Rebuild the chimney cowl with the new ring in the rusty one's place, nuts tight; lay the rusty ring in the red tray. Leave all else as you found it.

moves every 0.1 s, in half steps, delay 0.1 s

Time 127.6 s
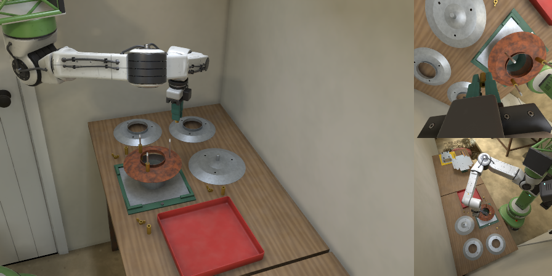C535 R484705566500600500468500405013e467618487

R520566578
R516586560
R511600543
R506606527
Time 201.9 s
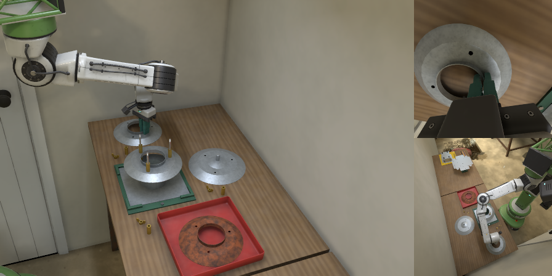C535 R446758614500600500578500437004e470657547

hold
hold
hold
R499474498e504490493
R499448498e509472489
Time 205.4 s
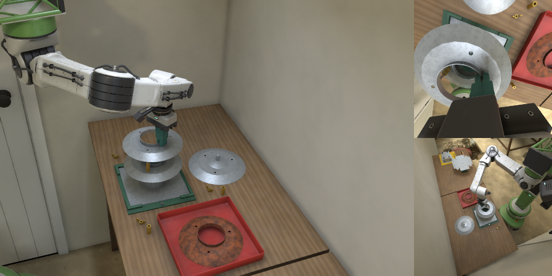C535 R472712532500600500578500437003e450620459

R500510500
R500510500
R498508501
R498508501
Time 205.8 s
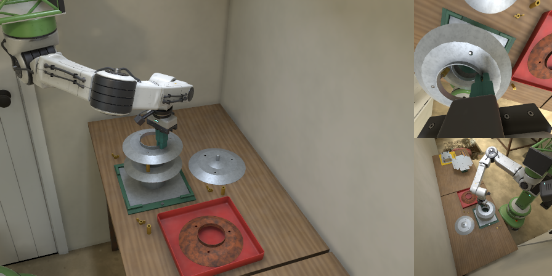C535 R472715532500600500579500438003e451622459

R500510500
R500510500
R500510500
R500508500
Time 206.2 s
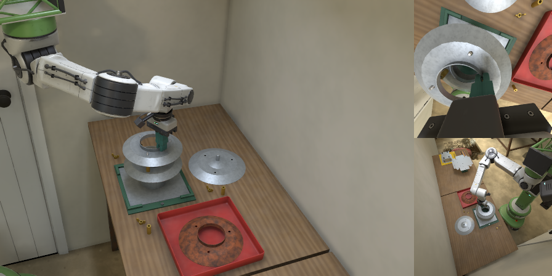C535 R472717532500600500579500438003e451624460

R500498500
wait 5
R501500502
R501502502
hold
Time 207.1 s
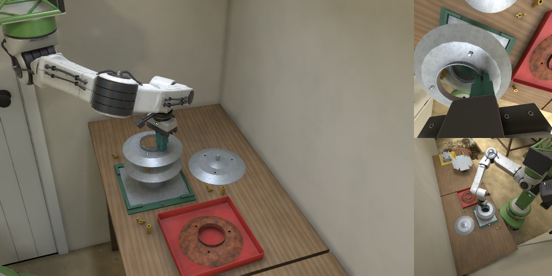C535 R472717532499600500579500438003e451624460

R499502502
R496504501
R496504499
hold
R499498498
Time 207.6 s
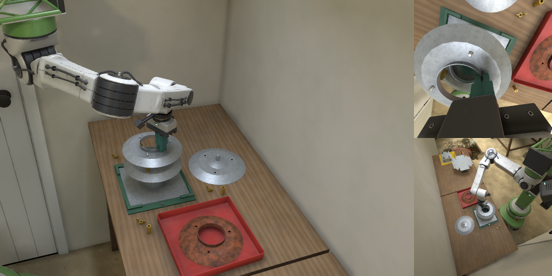C535 R472718532500600500579500438003e452624460

R501498498
R501498498
R502498499
hold
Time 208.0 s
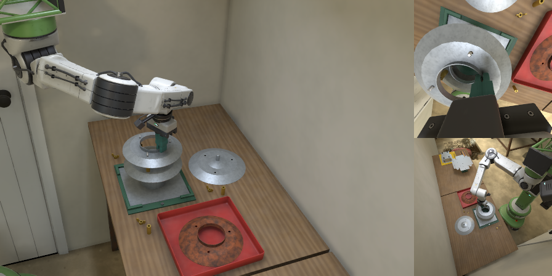C535 R472718532500600500579501438003e451625460

R502498501
R501498502
hold
R499498498
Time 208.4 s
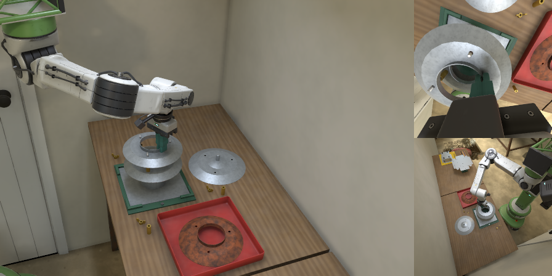C535 R472718532499600500579500438003e452625460

hold
hold
hold
R498512501
R498526501
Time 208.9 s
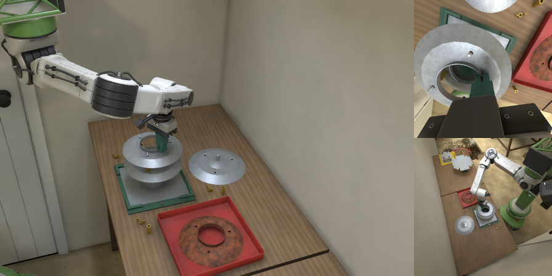C535 R472718532499600500579501438003e452625460

R500530500
R500524500
R500518500
R500516500500500500519
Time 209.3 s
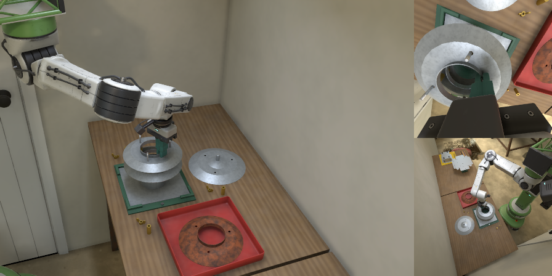C535 R472724532500600500579500438003e453629461

hold
hold
hold
hold
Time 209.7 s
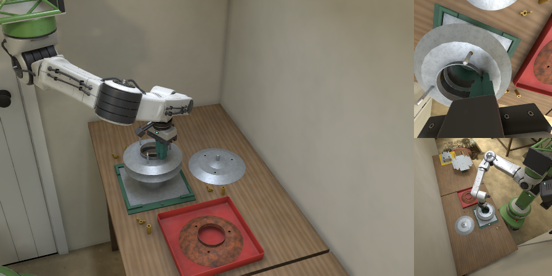C535 R472726532500600500578500438003e453630461

hold
hold
hold
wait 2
R498478501
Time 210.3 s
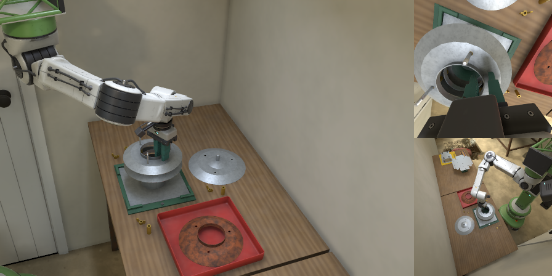C535 R472726532500600500579500438022e453630461

R498454501500500500505
R500436500500502500500
R506432498500506500500
R524442497500516500500
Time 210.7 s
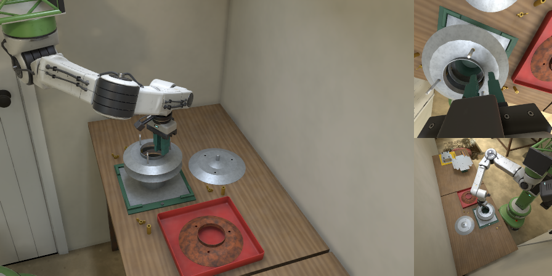C535 R472718532500600500578500438022e452624460

R547460496500526500500
R572478495500532500500
R586492493500534500500
R592500493500534500500
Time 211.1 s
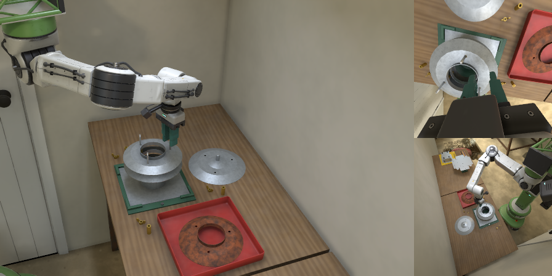C535 R479709531500600500569500428027e451619461

R590502493500534500500
R586508493499536498500
R582516494499536498500
R575524494500536500500
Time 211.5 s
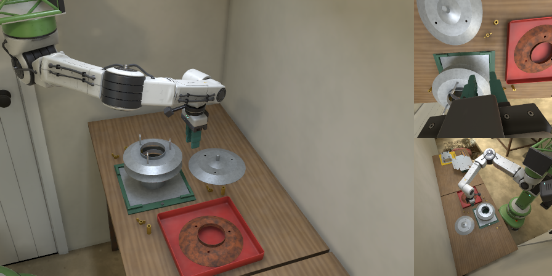C535 R501709530500600500545500411027e456623466

R569532494500534500500
R563540493499534498500
R557546495499536498500
R549556496499536498500
